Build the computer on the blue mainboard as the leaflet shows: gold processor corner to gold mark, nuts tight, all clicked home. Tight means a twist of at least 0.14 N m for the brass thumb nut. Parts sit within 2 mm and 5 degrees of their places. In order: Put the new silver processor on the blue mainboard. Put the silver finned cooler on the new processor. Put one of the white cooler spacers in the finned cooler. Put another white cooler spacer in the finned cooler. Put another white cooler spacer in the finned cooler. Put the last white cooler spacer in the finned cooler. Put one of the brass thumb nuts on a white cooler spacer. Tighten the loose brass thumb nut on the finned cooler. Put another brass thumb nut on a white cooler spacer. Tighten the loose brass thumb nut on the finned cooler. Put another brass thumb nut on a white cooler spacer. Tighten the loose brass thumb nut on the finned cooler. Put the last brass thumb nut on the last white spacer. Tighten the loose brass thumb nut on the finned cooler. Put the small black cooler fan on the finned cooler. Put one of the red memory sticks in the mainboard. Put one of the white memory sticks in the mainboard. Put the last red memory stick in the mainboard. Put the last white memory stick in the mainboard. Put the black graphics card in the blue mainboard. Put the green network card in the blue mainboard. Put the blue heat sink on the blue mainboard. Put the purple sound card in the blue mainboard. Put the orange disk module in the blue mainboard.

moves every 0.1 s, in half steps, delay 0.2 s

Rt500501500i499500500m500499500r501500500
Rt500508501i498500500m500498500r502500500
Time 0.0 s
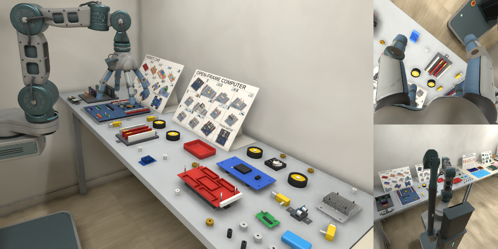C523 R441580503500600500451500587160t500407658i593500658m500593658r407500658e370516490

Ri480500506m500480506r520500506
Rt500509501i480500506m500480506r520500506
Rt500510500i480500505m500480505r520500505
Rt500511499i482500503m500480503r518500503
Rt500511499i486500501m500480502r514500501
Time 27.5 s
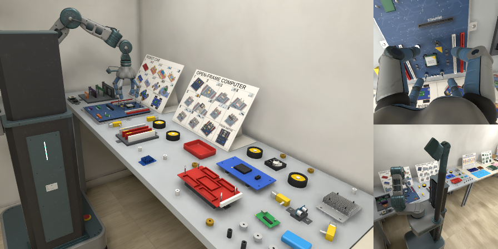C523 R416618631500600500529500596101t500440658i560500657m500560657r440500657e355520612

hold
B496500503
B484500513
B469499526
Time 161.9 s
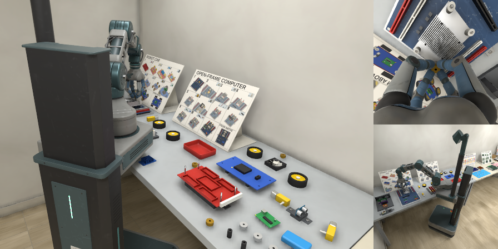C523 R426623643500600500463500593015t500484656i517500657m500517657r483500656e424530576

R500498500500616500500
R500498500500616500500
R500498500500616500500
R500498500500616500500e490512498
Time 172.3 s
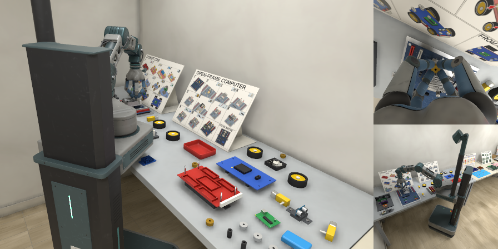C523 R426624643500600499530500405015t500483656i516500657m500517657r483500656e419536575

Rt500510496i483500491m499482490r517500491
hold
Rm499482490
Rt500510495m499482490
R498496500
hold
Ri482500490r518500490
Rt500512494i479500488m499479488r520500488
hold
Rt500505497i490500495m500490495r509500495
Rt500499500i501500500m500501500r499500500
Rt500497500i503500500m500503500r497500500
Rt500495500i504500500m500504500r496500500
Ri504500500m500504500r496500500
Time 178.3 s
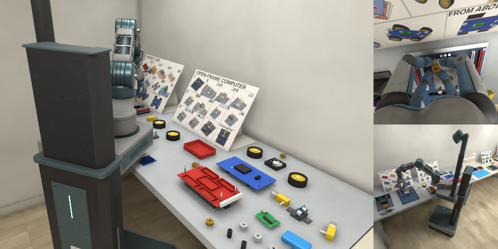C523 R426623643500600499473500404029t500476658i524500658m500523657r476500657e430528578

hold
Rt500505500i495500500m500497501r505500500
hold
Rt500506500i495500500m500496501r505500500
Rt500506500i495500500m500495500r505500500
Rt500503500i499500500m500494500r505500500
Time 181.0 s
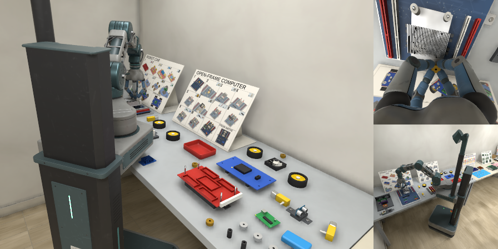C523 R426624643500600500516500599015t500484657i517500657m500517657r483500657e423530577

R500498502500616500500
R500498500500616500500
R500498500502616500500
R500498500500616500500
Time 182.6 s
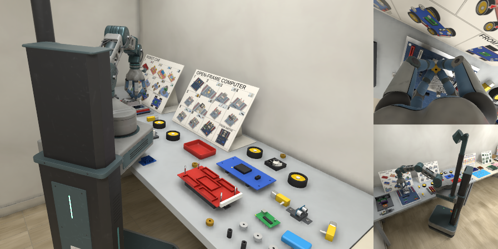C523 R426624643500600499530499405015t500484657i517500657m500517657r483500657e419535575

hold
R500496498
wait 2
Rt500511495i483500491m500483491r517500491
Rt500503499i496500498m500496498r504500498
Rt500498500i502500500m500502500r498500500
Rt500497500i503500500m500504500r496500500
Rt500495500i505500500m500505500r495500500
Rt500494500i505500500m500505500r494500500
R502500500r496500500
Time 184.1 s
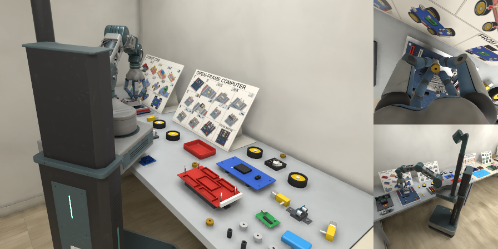C523 R426623643500600499530499405030t500475657i525500657m500525657r477500657e419535575

R500490500500466500500r498500500e497500496
R500494500500436500500r501500500e497500496
R500496500500410500500
R500498500500392502500
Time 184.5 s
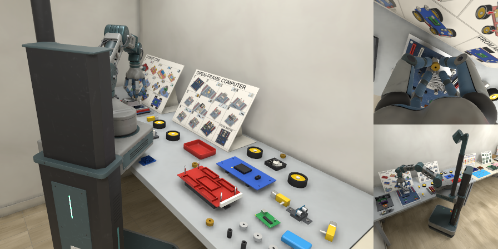C523 R426621643500600499546499411031t500475657i525500657m500525657r474500657e419535575

R502500500500386502500
R500500500500384500500
R500500500500384500500
R500500500500384500500
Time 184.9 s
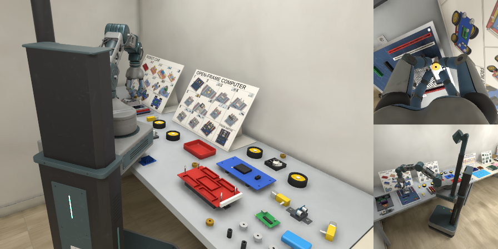C523 R426621643500600500596500471031t500475657i525500657m500525657r475500657e420532575

R500500500500384500500e502498502
R500500500500384500500
R498500500500384500500
R502498500498386500500
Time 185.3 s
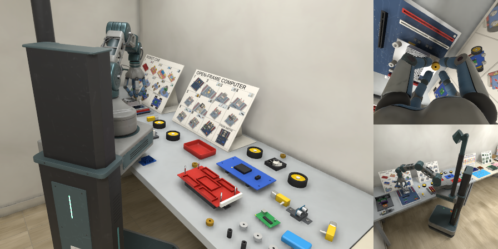C523 R426621643500600500589500545031t500475657i525500657m500525657r475500657e421531575

R502498500498386500500
R500500500500384500500
R500500500500384500500
R500500500500384500500e503498504
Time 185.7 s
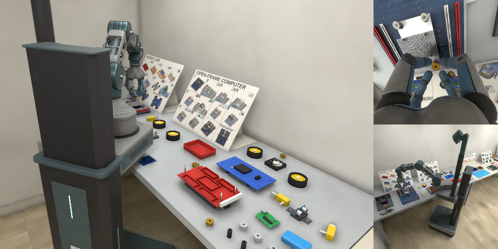C523 R426621643500600500514500599031t500475657i525500657m500525657r475500657e423529576

R500500500500384500500
R500500500500384500500
R502500500498384500500
R502500500498386500500
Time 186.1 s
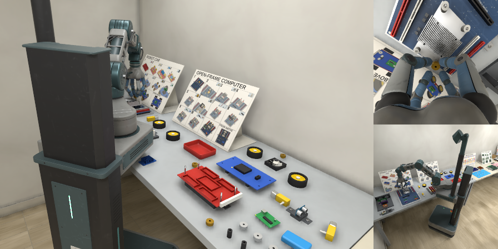C523 R426621643500600500433500574031t500475657i525500657m500525657r475500657e425528576

R498500500500386500500
R498498500500384500500
R500498500500384500500
R502500500500384500500e506496499
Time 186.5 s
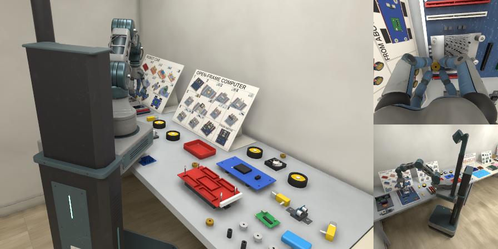C523 R426621643500600500400500498031t500475657i525500657m500525657r475500657e427527577

R500500498500384502500
R500502498500390500500
R502508500500408500500
R500512500500432500500
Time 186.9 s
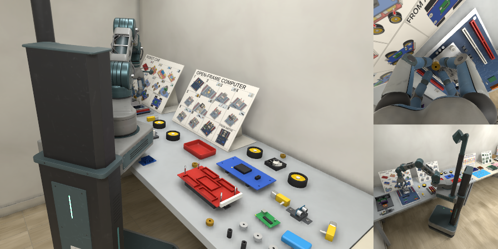C523 R426621643500600500429500429031t500475657i525500657m500525657r475500657e428527577

R498510500500464500500
R500506500
hold
hold
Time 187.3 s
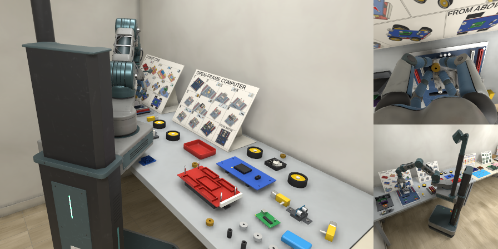C523 R426623643500600500474500404030t500475657i525500657m500524657r475500657e430527578

R500500500
hold
hold
R500502500m500501501
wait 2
Rt500502500i498500500m500499501r502500500
Rt500505500i495500500m500496500r505500500
Rm500495500
Rt500505500i495500500m500495500r505500500
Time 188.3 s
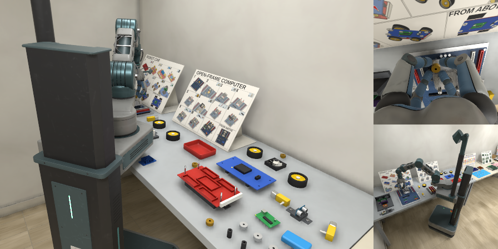C523 R426624643500600500473500404029t500475657i524500657m500523657r476500657e430527578

Rt500505500i495500500m500495500r505500500
Rt500505500i499500500m500500499r505500500
Rt500502499i497500499m500496498r503500499
Rt500508495i487500493m500486492r513500493
Rt500514492i477500487m500476487r522500487
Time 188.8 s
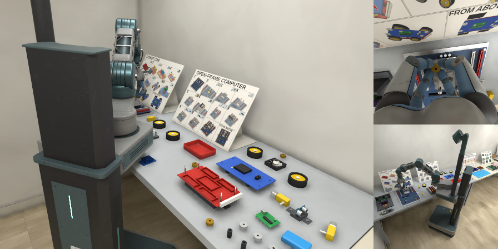C523 R426624643500600500473500404019t500482658i520500658m500520658r481500658e430527578

Rt500515492i477500487m500476487r522500487
hold
R500498500500520500500i477500487
R500498500500550500500m500477487r522500487
R500498500500580500500t500515492i476500486m500476486r523500486
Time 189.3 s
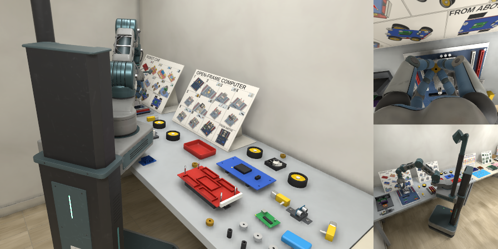C523 R426624643500600500472500404016t500483657i518500657m500518657r483500657e430528578

R502498500500602500500t500516491i474500484m500474485r524500485
R500498500500612500500e485502496
R500498500500616500500
R500498498500616500500
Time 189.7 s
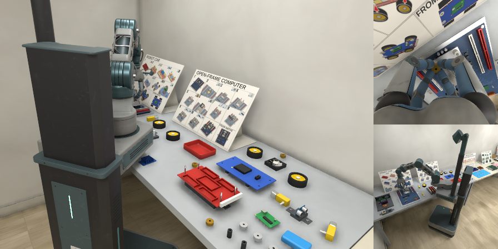C523 R426624643500600499420500439015t500483656i518500657m500517657r483500657e428528578

R500498498500614498500
R500498498500616498500
R500498500500616500500
R500498500500616500500
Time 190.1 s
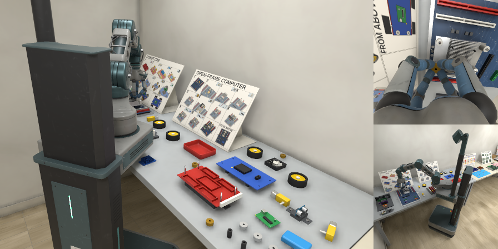C523 R426624643500600500402500521015t500483656i518500657m500517657r484500657e426529577

R500498500500616500500
R500498500500616500500e487508492
R500498500500616500500
R498498500500616500500
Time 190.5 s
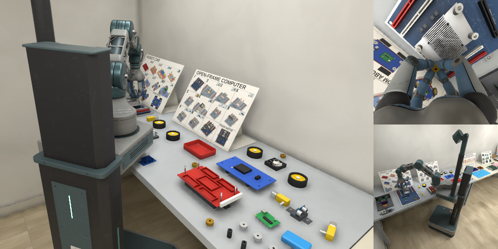C523 R426624643500600500453500588015t500483656i518500657m500517657r484500657e424530577

R498498500500614500500
R498498500500614500500
R498498500500616500500
R500498500500616500500
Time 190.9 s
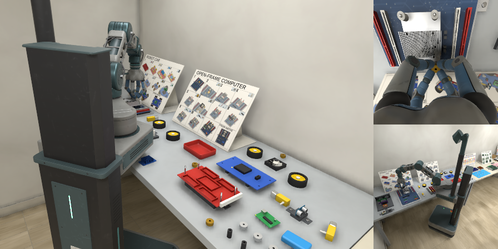C523 R426624643500600500536500593015t500483656i517500656m500517657r483500657e422531576

R500498500500616500500
R500498500500616500500e491512497
R500498500500616500500
R500498500500616498500
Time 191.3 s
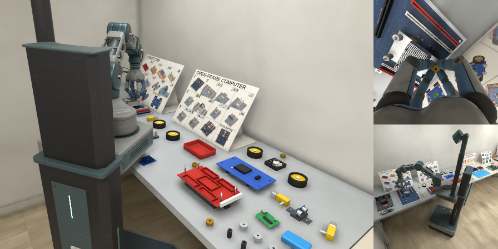C523 R426624643500600499594500533015t500483656i517500656m500517657r483500657e421533576

R500498500500616498500
R500498500502616500500
R500498500502616500500
R500498500500602500500
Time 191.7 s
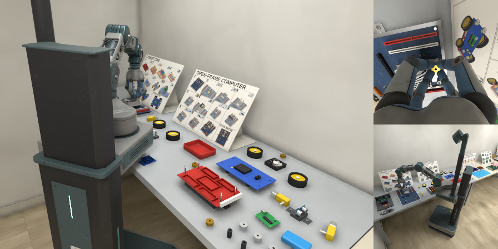C523 R426624643500600499591499459014t500483656i517500656m500517657r483500657e420534576

R500498500500584500500e493512497
R500498500500554500500
Ri476500486m501475485r525500485
R500498500500506500500
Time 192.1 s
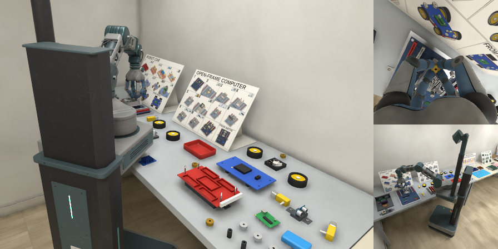C523 R426624643500600500535500406014t500484656i517500656m500517657r484500657e419536575

hold
hold
hold
hold
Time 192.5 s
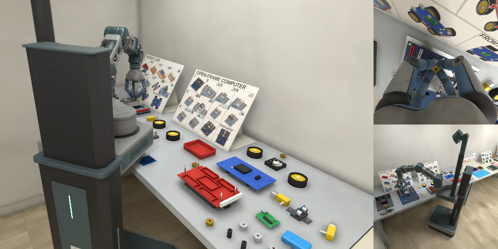C523 R426624643500600499530499405014t500484656i517500656m500517657r484500657e419536575

hold
R500496500
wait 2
R500496500500500500500t500510496i484500492m501483491r517500491
R498498502t500502499i496500498m500496498r504500498
Rt500498500i502500500m500502500r498500500
R498496502t500496500i504500500m500503500r496500500
R498486500t500496500i504500500m500503500r496500500
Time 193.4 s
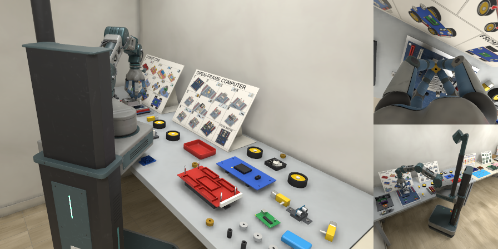C523 R426624643500600499531499405017t500483656i518500657m500519657r482500657e419536575

R499472496m500502499
R504458485r498500500
R510452470t500498500i502500500m500502500r498500500
R521464440m500502500r498500500
